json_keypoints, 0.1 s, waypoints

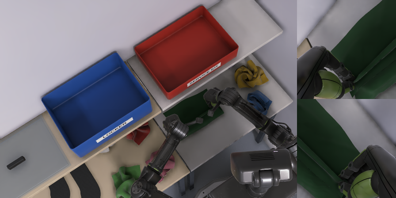R 469 -176 30, -16 -4 -99, 97 20 -16, 0, tips 15 36 123, 23 47 125, 3 45 124, -13 47 122, -27 49 110. L 471 30 29, -16 4 -99, -97 20 16, 0, tips 15 -38 125, 22 -49 125, 8 -50 127, -12 -47 122, -28 -49 109. Base. Camera -57 321 1932, 36 -13 -92, -55 -83 -10
{"right": {"points": [488.1, -171.3, 148.4, 459.2, -177.8, 31.7, 478.5, -173.8, 28.4], "thumb": [14.8, 35.9, 122.8], "index": [22.6, 47.2, 124.7], "middle": [2.9, 44.9, 124.3], "ring": [-12.8, 47.2, 122.0], "little": [-27.3, 49.1, 109.6]}, "left": {"points": [489.9, 24.6, 147.9, 461.0, 31.6, 31.1, 480.4, 27.6, 27.9], "thumb": [14.9, -37.7, 125.4], "index": [22.0, -49.4, 125.4], "middle": [7.7, -49.9, 126.8], "ring": [-12.3, -47.0, 122.0], "little": [-28.0, -48.7, 109.1]}, "base": [0.0, 0.0, 0.000]}

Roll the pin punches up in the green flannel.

{"right": {"points": [491.5, -172.4, 141.2, 462.7, -179.0, 24.4, 482.0, -175.1, 21.1], "thumb": [17.6, 59.1, 112.7], "index": [19.0, 32.7, 118.0], "middle": [4.4, 38.8, 120.9], "ring": [-12.8, 47.1, 122.0], "little": [-27.2, 49.5, 109.6]}, "left": {"points": [491.7, 25.6, 141.0, 464.3, 32.5, 23.9, 483.6, 28.5, 20.9], "thumb": [18.5, -70.1, 110.8], "index": [18.9, -32.3, 117.5], "middle": [5.2, -38.8, 121.0], "ring": [-12.3, -48.2, 121.9], "little": [-27.9, -48.7, 109.1]}, "base": [0.0, 0.2, 0.000]}
